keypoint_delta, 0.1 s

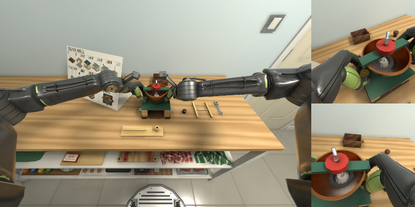R 59 400 429, -43 88 20, 42 0 91, 16, tips 16 32 123, 24 60 125, 5 66 125, -10 43 56, -22 42 51. L -59 401 431, 45 89 -7, -13 -1 -99, 17, tips 18 -30 124, 25 -61 125, 6 -62 124, -10 -43 56, -22 -42 51. Base. Head 0 46. Camera 498, 0 72 70, 100 0 0

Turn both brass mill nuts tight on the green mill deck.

R502500497509500519500500491t505533485i497483493m500482492r500500500l500500500 L499500501503501513499500483t495462481i496518493m499516494r500500500l500500500 B500500500 E500500
